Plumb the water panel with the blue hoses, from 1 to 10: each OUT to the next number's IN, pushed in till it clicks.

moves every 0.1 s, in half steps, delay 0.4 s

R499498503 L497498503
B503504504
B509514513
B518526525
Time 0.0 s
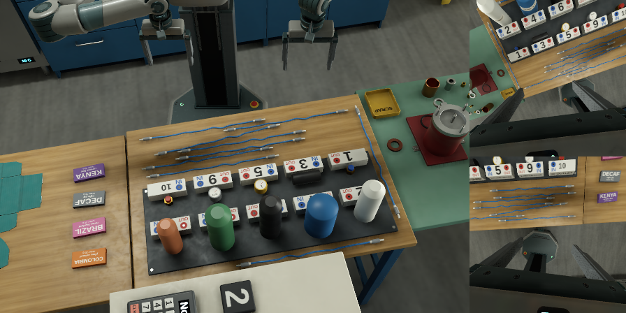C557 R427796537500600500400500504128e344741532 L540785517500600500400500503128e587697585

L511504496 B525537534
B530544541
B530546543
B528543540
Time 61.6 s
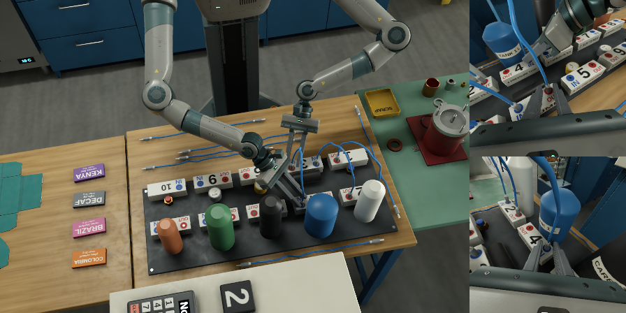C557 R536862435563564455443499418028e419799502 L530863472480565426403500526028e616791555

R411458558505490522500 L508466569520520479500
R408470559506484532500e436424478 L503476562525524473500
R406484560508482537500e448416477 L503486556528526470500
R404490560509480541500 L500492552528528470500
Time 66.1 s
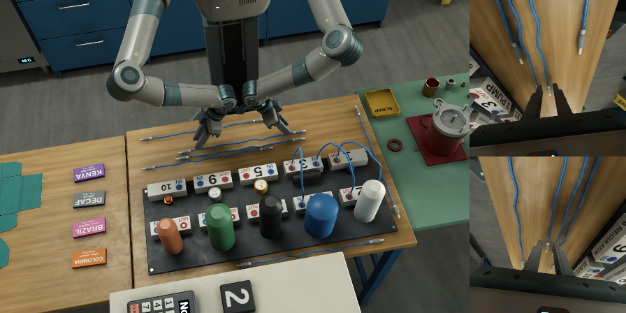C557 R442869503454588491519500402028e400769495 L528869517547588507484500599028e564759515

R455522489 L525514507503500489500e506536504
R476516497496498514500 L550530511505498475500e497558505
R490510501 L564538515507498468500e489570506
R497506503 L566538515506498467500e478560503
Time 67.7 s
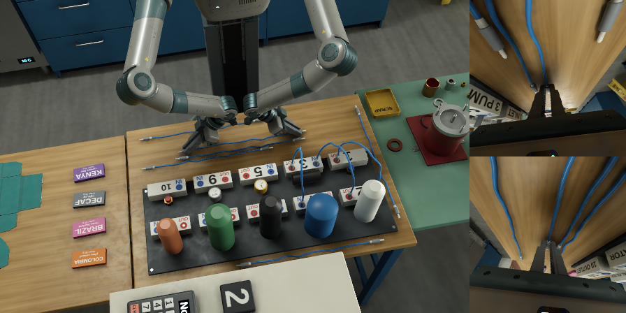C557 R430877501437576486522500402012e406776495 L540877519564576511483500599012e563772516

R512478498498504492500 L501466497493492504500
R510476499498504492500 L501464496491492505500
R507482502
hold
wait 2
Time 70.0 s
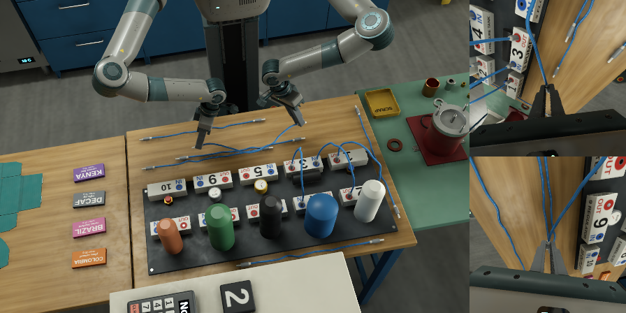C557 R446864497472595483489479403012e387767498 L539850510537592490436533569011e589751524

R555472489487518466500 L499442458464468520500
R557474488488518468500 L500446456464466518500
R560474485488518468500 L501450451464466518500e517492513
R562476484488518468500 L502454449464466518500e519494513
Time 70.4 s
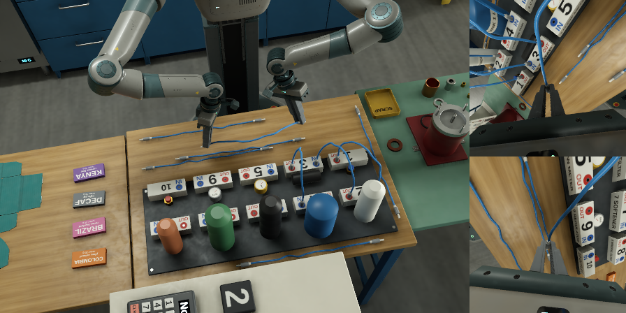C557 R454860495487597478474475407012e383767500 L538841504531593478422538550011e596746528

R563476482488518468500 L504460446464468518500e514502510
R563478482488518468500 L505466444464468518500e513510508
R565478481488518468500 L508474441462468519500e511520507
R567480480488518468500 L513482437462468519500e508526506
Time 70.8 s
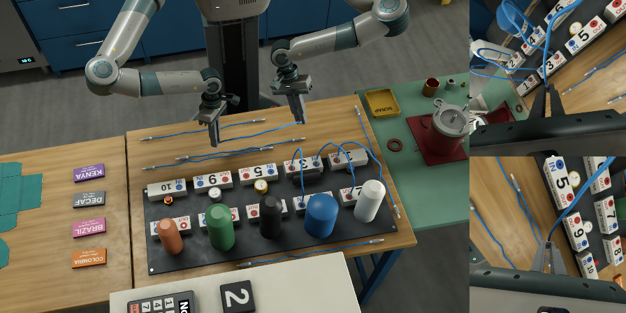C557 R463856493501596472461475412012e381769501 L538832497526590465411536527011e600744531

R569482478487518466500 L517492434462468519500
R570486477487518466500 L518500433464468518500
R569486474485518467500e520540504 L522510430464466518500
R569490474486518469500 L524520429463466516500
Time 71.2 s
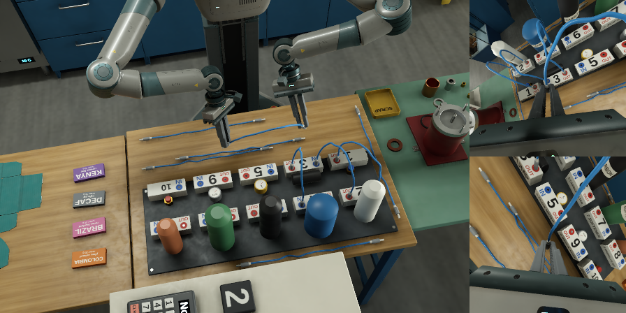C557 R473853490514593465448477418012e381773502 L539827488525585453405530503011e602745532

R571492471487518466500 L529532426461468517500
R571496471487518466500 L534544422463470516500e494568500
R568498470487518466500 L541560413471476514500e492566501
R565500468488516468500 L544572408480482509500e489562499
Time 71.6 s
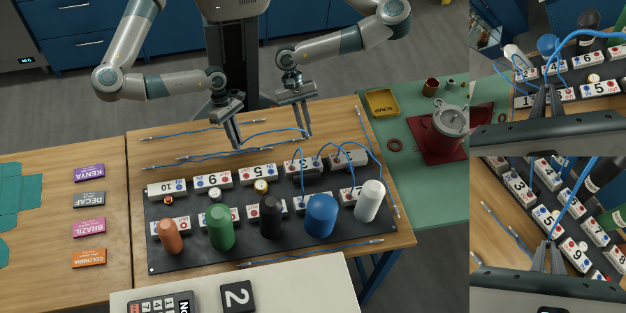C557 R484851486526586456436482425012e384779502 L542827477526577441404518481011e604751533

R560504470488516470500 L545578410e489554499
R553506470490514474500 L543578417e487546498
R552510471491512478500 L539570425e487540498
R547512470492510482500 L534562435e484534495
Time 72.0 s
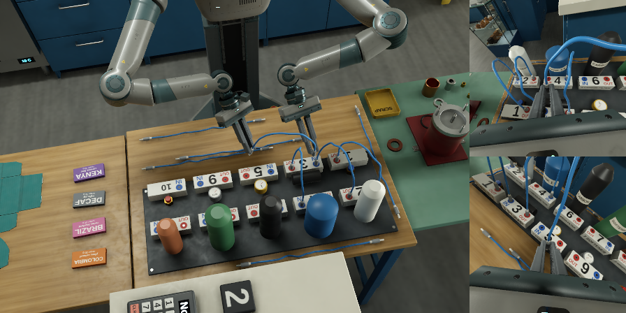C557 R495850480536577447426489434012e388787503 L547833464531567433408504462011e603761533

R541516472496506487500 L528552445e484528495
R534516474497504490500 L523544455e486524496
R525514479 L516532465e483520493
R516512484 L513524475e488516495
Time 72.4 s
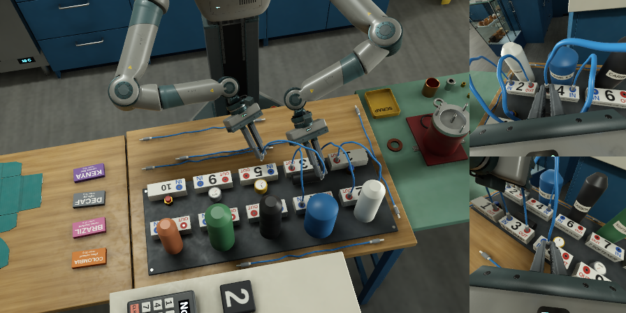C557 R504851475542568440420497440012e392796505 L553846450533565431409500457011e601769532

R510508491 L508514485e493510498
Le492506496
L499500498498500501500
hold
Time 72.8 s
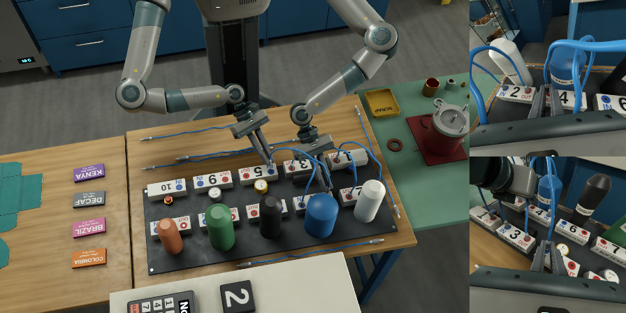C557 R510854470544564437418500443012e397800506 L557853441532565431409500458011e599773532

hold
hold
L501498502
hold
